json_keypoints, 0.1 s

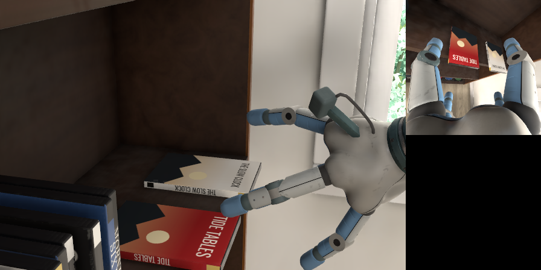R 299 309 120, 80 26 -55, 25 -96 -9, 160, tips 0 -93 158, 93 0 158, 0 93 158, -93 0 158. Camera -116 663 387, 81 -47 -35, -50 -87 0
{"arm": {"points": [203.4, 277.5, 185.5, 276.1, 395.8, 128.5, 321.8, 222.1, 111.6], "thumb": [0.0, -93.3, 157.5], "index": [93.1, 0.0, 157.6], "middle": [0.0, 93.1, 157.6], "ring": [-93.1, 0.0, 157.6]}}

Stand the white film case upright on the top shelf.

{"arm": {"points": [236.8, 252.9, 179.9, 305.0, 374.5, 124.1, 358.8, 203.0, 108.0]}}
